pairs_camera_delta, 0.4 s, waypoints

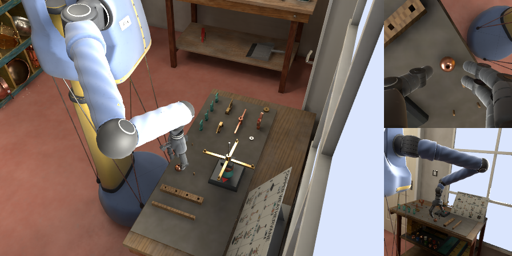R -64 154 1711, 1 68 74, -48 -64 60, 54, tips 0 -39 177, 15 37 178, -15 37 178. Base. Camera 1413, -3 -70 -72

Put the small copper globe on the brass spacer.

position x=+1 y=+34 z=+34 rotation rx=+0.1 ry=+0.2 rz=-0.2 grip=-1 thumb thumb_x=+0 thumb_y=+0 thumb_z=+0 index index_x=+0 index_y=+1 index_z=+0 middle middle_x=+0 middle_y=+0 middle_z=+0
